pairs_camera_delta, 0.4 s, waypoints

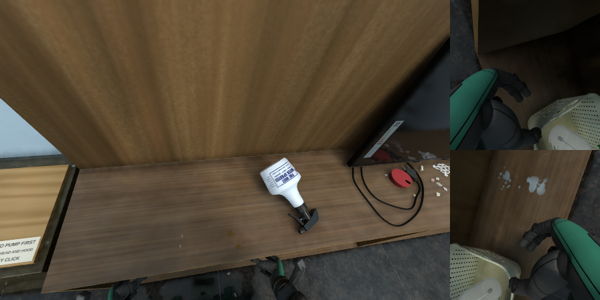R 110 382 703, -76 -20 63, 60 17 78, 50, tips 15 14 125, 24 79 125, 7 79 125, -10 40 65, -22 40 59. L -280 408 641, 53 -27 80, 76 -27 -59, 50, tips 15 -14 125, 24 -79 126, 6 -79 126, -10 -40 65, -21 -39 58. Base. Head -10 25. Camera 975, 9 -57 -82

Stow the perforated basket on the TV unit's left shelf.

R: position x=+41 y=+25 z=-49 rotation rx=+0.1 ry=-0.1 rz=+0.1 grip=+1 thumb thumb_x=+0 thumb_y=+0 thumb_z=+0 index index_x=+0 index_y=+0 index_z=+0 middle middle_x=+0 middle_y=+0 middle_z=+0 ring ring_x=+0 ring_y=+0 ring_z=+0 little little_x=+0 little_y=-1 little_z=+1 | L: position x=-18 y=+29 z=-59 rotation rx=+0.2 ry=+0.1 rz=-0.1 grip=-1 thumb thumb_x=+0 thumb_y=-1 thumb_z=+0 index index_x=+0 index_y=+0 index_z=+0 middle middle_x=+0 middle_y=+0 middle_z=+0 ring ring_x=+0 ring_y=+0 ring_z=+0 little little_x=+0 little_y=+0 little_z=+0 | base forward=+0 left=+0 turn_left=+0.0
